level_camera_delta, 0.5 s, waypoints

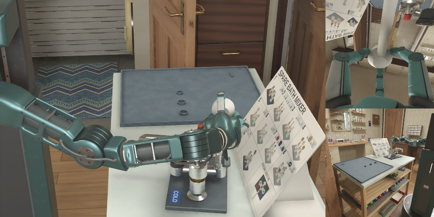R 160 706 1267, 11 2 99, -92 -37 11, 55, tips 0 -35 151, 31 18 152, -31 18 151. Base. Camera 956, 0 48 88, 100 1 0

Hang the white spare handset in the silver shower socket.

R500527498500500500485t500518494i473489489m528489488 B500500500
